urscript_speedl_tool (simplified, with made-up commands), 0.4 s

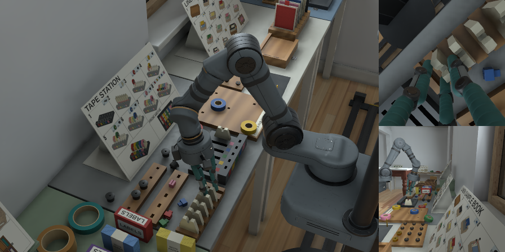R 50 1173 1013, 24 96 -12, -45 0 -89, 28. Base. Camera 1232, -1 67 74, 100 1 0

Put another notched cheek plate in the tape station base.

speedl(in_tool([0.000, -0.001, 0.000, 0.00, 0.00, 0.00]), a=5)
rq_move(210)
set_base([0.000, 0.000, 0.000])
